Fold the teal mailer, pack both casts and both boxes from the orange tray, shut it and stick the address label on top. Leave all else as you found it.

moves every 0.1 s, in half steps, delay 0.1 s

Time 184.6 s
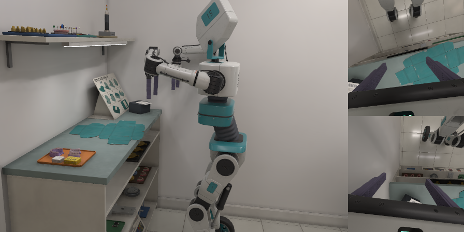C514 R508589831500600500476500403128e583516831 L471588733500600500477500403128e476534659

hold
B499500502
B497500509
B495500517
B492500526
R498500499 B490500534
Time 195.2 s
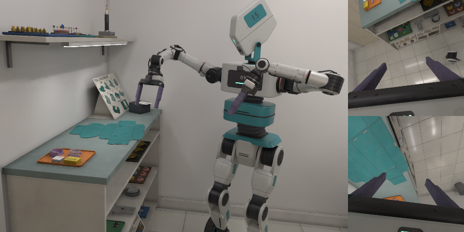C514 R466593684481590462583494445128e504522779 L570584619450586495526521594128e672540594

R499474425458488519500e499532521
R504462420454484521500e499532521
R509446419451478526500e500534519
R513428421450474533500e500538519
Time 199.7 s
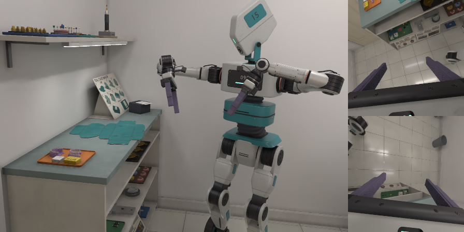C514 R505587645519585451476456414128e488547750 L570584619450586495526521594128e672540593

B533500507
B542500509
B550501511
B557501513
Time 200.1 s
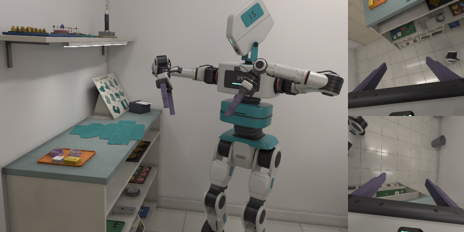C514 R499587634519585451478456413128e479547737 L565584610450586494524521595128e667540584

B562501514
B565501514
B566501514
B567501515
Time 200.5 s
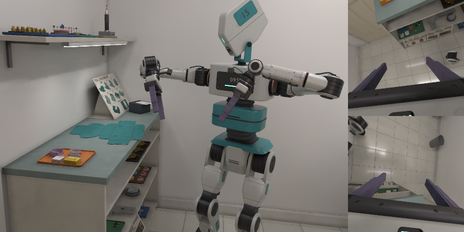C514 R486587605522585452482456412128e463547709 L553584583450586492520521596128e657540564

B565501515
B562500514
B557500513
B550501511
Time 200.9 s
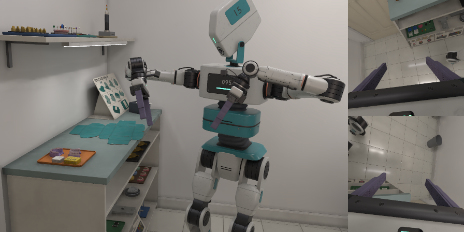C514 R475587575524585454486456411128e447547679 L543584557451586490516520597128e647540542

B543501509
R503498502 B534500508
R501498503500500500500 B525500506
R501498503 B515500503
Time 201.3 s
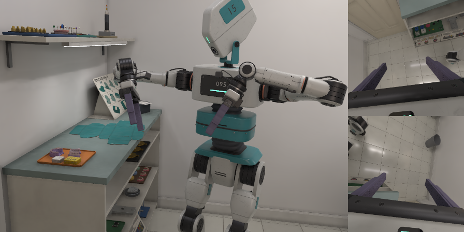C514 R468587555525585455488456411128e437547658 L536585539451586488513520597128e640540528

hold
B500500496
B499500489
B500500481
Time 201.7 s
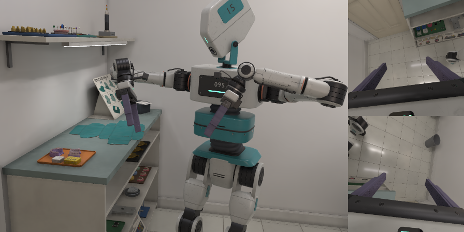C514 R466587552525585455488456411128e435547654 L534584535451586488513520597128e639540524

R498502499 B500500474
L497500501 B500500467
R499500502 B500500461
B501500455
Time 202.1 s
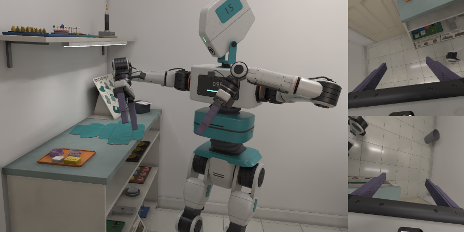C514 R460587560522585453482456412128e437547665 L527584539450586492520521596128e630540520

R499500502 B501500449
B500500443
B500500438
B500500434
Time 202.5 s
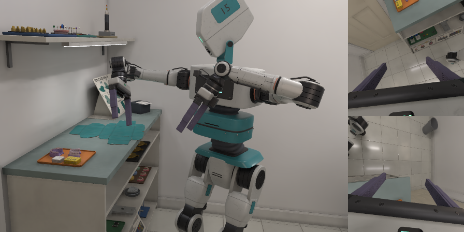C514 R450587576516585450470456415128e442547685 L514584545450586498532521592128e611540512

B500500430
B500500426
R499500502 L499500502 B500500423
B500500421
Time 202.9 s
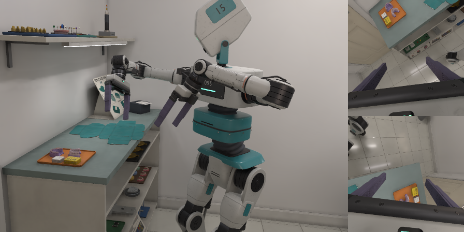C514 R439587606503585448451456425128e455547712 L494584561451586510553520582128e583540507

B500500419
B500500417
B500500417
B500500417
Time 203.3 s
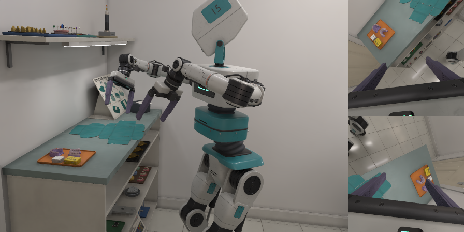C514 R435587635492585448436456437128e477547738 L479584580454586521570520569128e550540508

B500500417
B500500418
B500500420
B500500423
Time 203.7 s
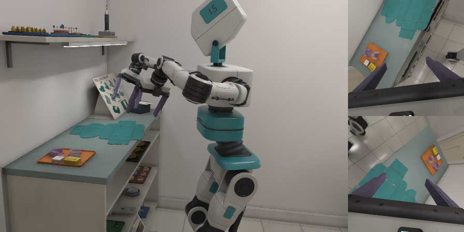C514 R440587674478585453421456457128e505547759 L466584609462587533586520546128e518540517

B500500426
B500500430
B500500433
B500500438
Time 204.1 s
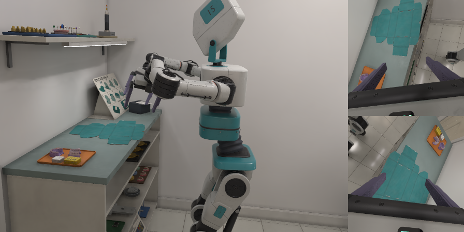C514 R449587700469585458414456474128e534547771 L462584630469587540594520528128e492540533

B500500443
B500500449
B500500454
R499500497 L501500498 B500500460
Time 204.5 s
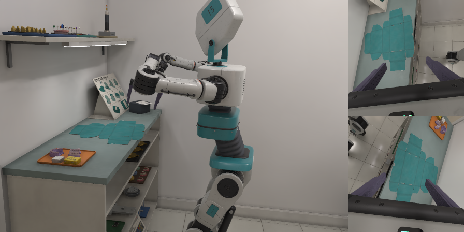C514 R464587723461585465411456492128e558547775 L463584653478587545597521509128e474540548

B500500467
B500500474
L498500499 B500500481
B500500488
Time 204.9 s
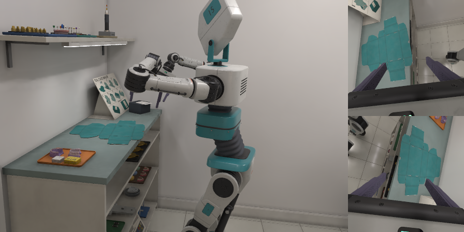C514 R474587733458585469410456501128e572547776 L465584664483586547598521498128e466540559

R498500499 L499500497
hold
hold
hold
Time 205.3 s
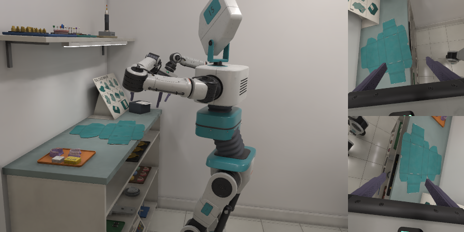C514 R475587735457585470410456503128e575547776 L466584666484586548598521496128e464540561

hold
R494538480500498507460 L471524487494498494500
R490578459502496515460 L439548473490496489500
R488594451503496518460 L428560468489494487500
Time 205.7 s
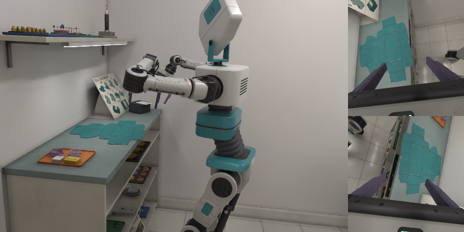C514 R475590734455584470411454503128e575548776 L463586665485587546598519496128e464541560

R490592452503498518500 L428558468489494487500
R490590452503496518460 L430556469489494487500
R490584454501496517462 L430556469488494488500
R495552469501498510500 L430556469488494488500
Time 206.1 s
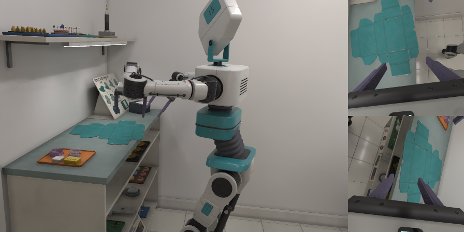C514 R472613722444578471419441499067e577556776 L446600657494593537600507500128e464547558

L435552472488494488500
R500500500 L459532482492496493500
L485510493
hold
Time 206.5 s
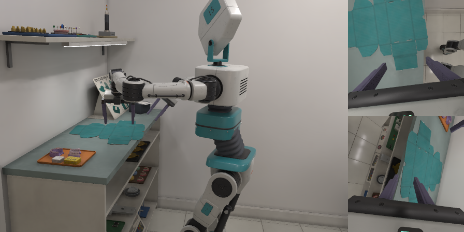C514 R472617719442576471421439498050e576559776 L435609652500595531600499503128e463551562

hold
L499544495
L496588488
L495606485e505538491
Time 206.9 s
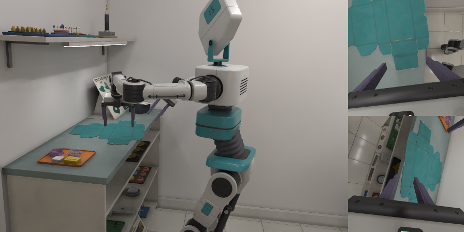C514 R472617719442576471421439498050e576559776 L434613652499595531600500503128e463552561

L495598485e506530490
L499568490
L500534496
L500518500
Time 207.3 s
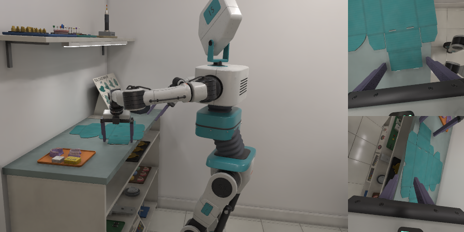C514 R472617719442576471421439498050e576559776 L434633649499595531600500503128e464559559

L500516500
L499510502
L500510500500500500472
hold
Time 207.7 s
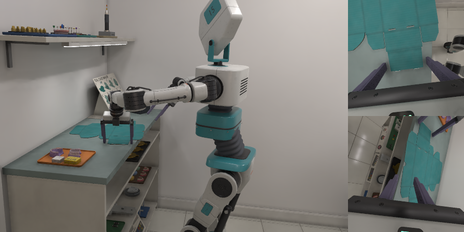C514 R472617719442576471421439498050e576559776 L434635649499595531600500503128e464560560

hold
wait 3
L500508500500500500493
L500504500500500500504
L500502488
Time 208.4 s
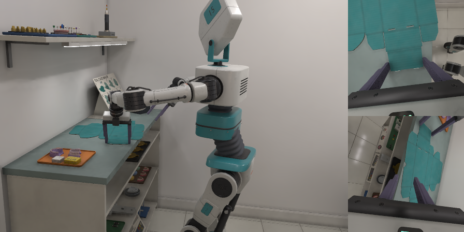C514 R472617719442576471421439498050e576559776 L434635649499595531600500503106e464560559

L498502468500504500500
L497502451500508500500
L496502446498510499500
L496502446500510500500
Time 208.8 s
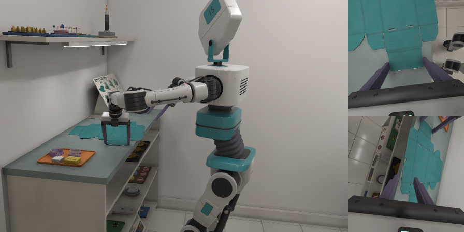C514 R472617719442576471421439498050e576559776 L433635643500595531600500500106e466560555

L495502447499508502500
L495502447497508501500
L495502447497510501500
L496502449500510500500
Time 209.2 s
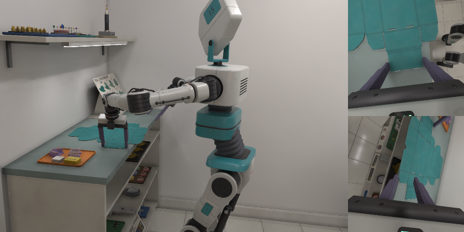C514 R472617719442576471421439498050e576559776 L432635633502595532600500494106e470560547

L496500449500508500500
L496500460498506499500
L497500482
L499500497500500500521
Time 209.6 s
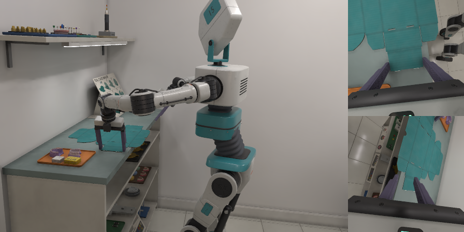C514 R472617719442576471421439498050e576559776 L431635622504595531599500487106e474559542

hold
L500500500500500500500
hold
hold
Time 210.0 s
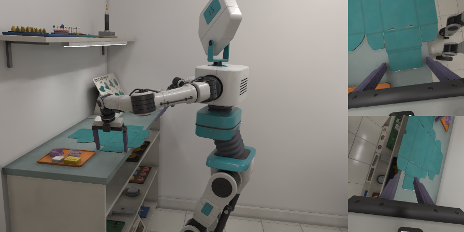C514 R472617719442576471421439498050e576559776 L431635620504595531599500486127e474559541

hold
R499502486499500502500 L502488513
R496508460499502502500e476500497 L503464534
R495514443497506501500 L506456560502500501460
R495514439497506501500 L509472578503500499460
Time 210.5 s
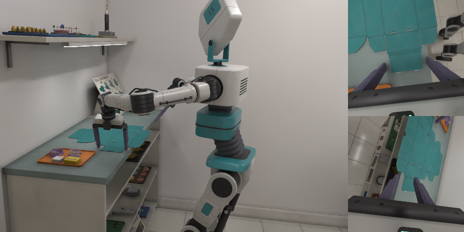C514 R472617717441576471421438499050e574559775 L431633622504595531599500486127e473558543

R498516438498506499500 L508490587508500498460e471502548
R495514439498506499500 L509502592513500498500e475504545
R495514439497504501500 L511508593515500498500
R495514439497504501500 L511508593517500499469
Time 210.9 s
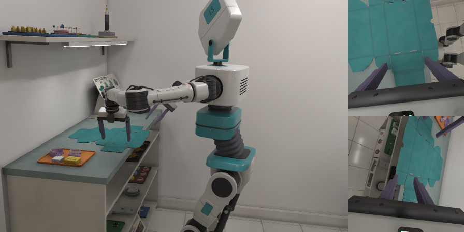C514 R470621702440575473421439504050e564563773 L433628642505593536599500486111e467558553

R495514439497506501500 L511508593517500499500
R495512439497506501500 L511510593517500499500
R495512439497504501500 L508512575514500499500
R497514440497504501500 L504518540
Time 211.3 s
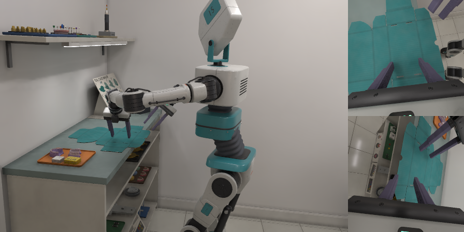C514 R469624690439575473422438507050e554570768 L436630660507589545599500486080e463563563

R499512452497504501500 L501524514
R498506476 L502526508
L501520505
hold
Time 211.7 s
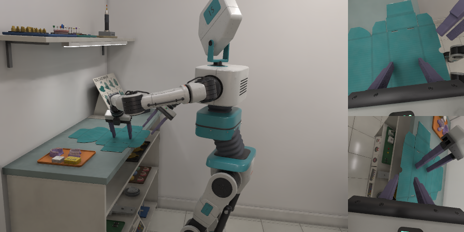C514 R469626678438574474422438511050e546575762 L436634669507586550599500486080e462566567

hold
hold
R499500502
R498500503
hold
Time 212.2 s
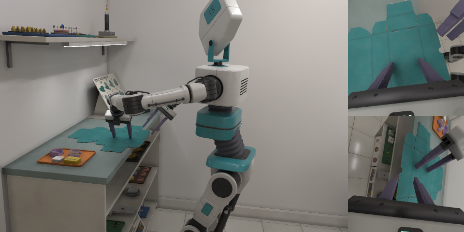C514 R469626679438574474422438511050e546575762 L436634669507586550599500486080e462566567

hold
hold
R490540505e502510497
R480574509
R468560511
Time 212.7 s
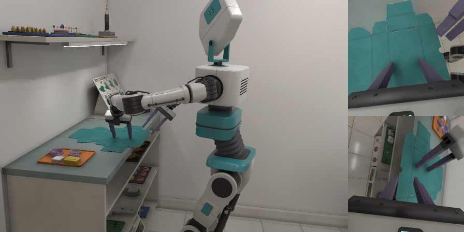C514 R468629679438574474422438511050e547576762 L436634669507586550599500486080e462566567

R460524508
R471492506
R486470503501500498500
R491458504500500493500
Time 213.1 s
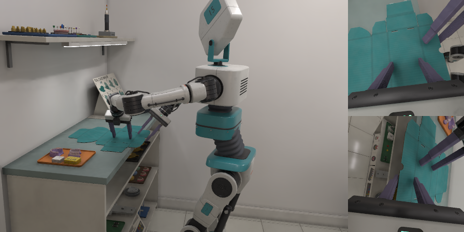C514 R461636681438574474422438511050e545578760 L436634669507586550599500486080e462566567

R486456503498500487500
R481458505497500482500
R475462506495500474500 L503518499498500499500
R468468506495500466500
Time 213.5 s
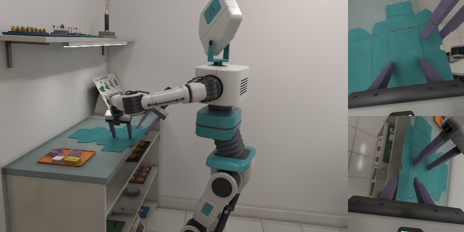C514 R460629682444578473418444511050e541571760 L436634669507586550599500486080e462566567

R464474506496500465500
R464480506496500465500
R466488505495502466500
R468494506495502466500
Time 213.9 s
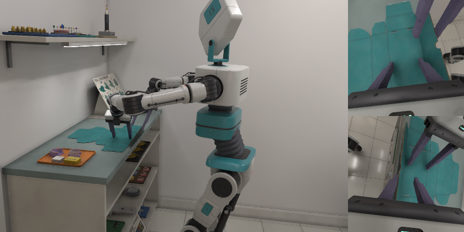C514 R453623683469590470405471512050e530563753 L436634669506586551599500487079e462566568

R476502504495500469464
R501514505497500475500
R525528506497502477500
R522546506
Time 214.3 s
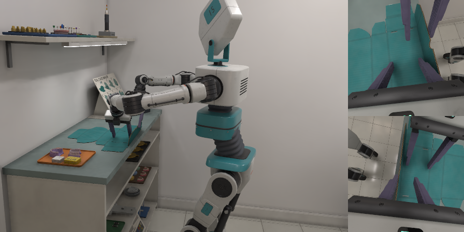C514 R450623683490594466401494512050e522562744 L436634669506586551599500487079e462566568

R508554502
R503546502
R504530500
R502518501501500498485
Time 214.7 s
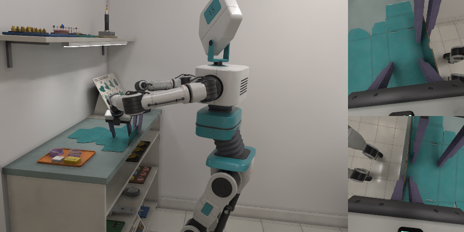C514 R454632684495594466401500513015e522566744 L436634669506586551599500487079e462566568

hold
hold
hold
hold
hold
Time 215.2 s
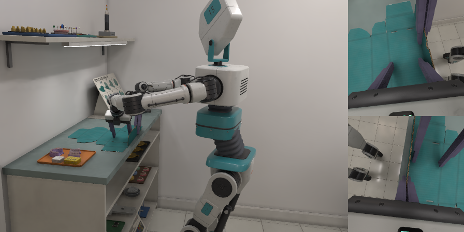C514 R454633684495594466401499512002e522567743 L436634670507586551599500486080e462566568

L492492498497500501460
L475472499497500501460
L443468501500500500460
L422484497
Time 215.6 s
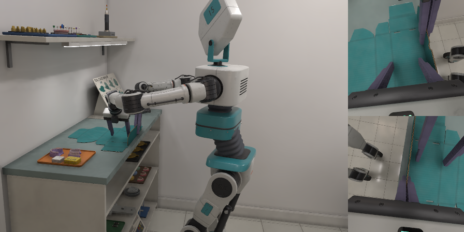C514 R454633684495594466401499512002e522567744 L434631669507587550599500487080e462565568

L418504497500500500460
L427520497500498500460
L454530498499498502460
R503506502 L479532499
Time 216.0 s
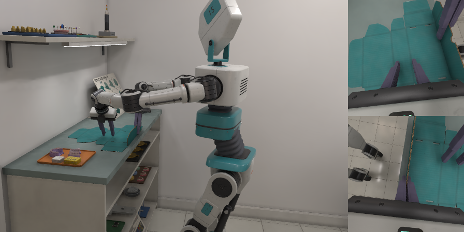C514 R454633684495594466401499512002e522567744 L418631669508586550599499487040e460565578

R502490501 L493520500
R499470502 L500512500500500500500
R489446503
R479432504
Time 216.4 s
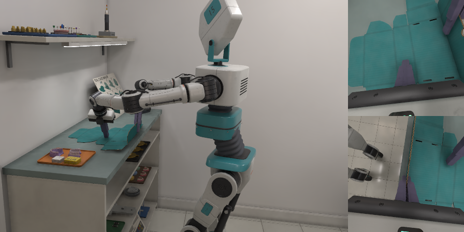C514 R454630684495594466401500513002e522565744 L415634669507586550599500487000e460567580

R464426506
R452430506
R445442506
R446456504
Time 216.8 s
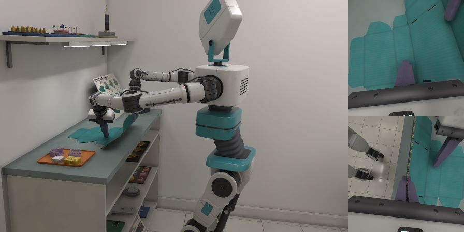C514 R446614685497594465401502512002e518557739 L415633669506586550599500487000e460567580

R463476503
R480492502
hold
hold
